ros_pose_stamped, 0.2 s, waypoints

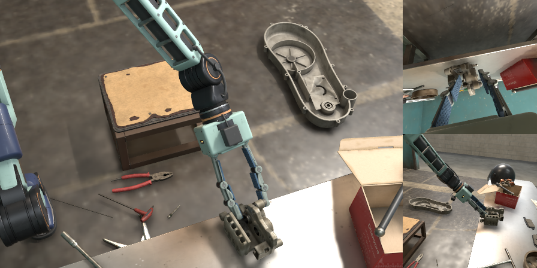R 336 594 433, 75 11 -65, -13 99 1, 52. Camera 754 319 1271, -58 23 -78, 35 94 2
pose: {position: {x: 0.3356, y: 0.5938, z: 0.4329}, orientation: {x: -0.060, y: 0.906, z: 0.031, w: 0.419}}
gripper: {position: 0.0516}

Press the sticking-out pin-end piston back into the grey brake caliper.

pose: {position: {x: 0.3401, y: 0.5947, z: 0.4299}, orientation: {x: -0.060, y: 0.905, z: 0.032, w: 0.419}}
gripper: {position: 0.0147}
